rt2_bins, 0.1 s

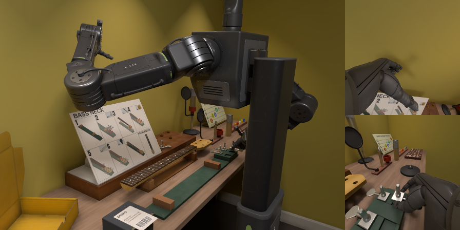R 190 -453 2, 64 3 -77, 5 -100 0, 13, tips 13 23 104, 13 57 105, 5 38 53, -8 36 47, -19 35 43. L 553 144 469, 13 -88 -46, -94 -25 23, 81, tips 13 10 103, 18 -89 104, 3 -89 105, -11 -90 102, -24 -88 86. Base. Camera -350 892 525, 56 -79 -24, -81 -59 3

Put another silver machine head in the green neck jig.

0 128 128 126 130 129 128 255 128 128 128 128 128 128 128 128 128 128 128 128 128 128 128 128 128 128 128 128 128 0 128 128 128 128 128 128 128 128 128 128 128 128 128 128 128 128 128 128
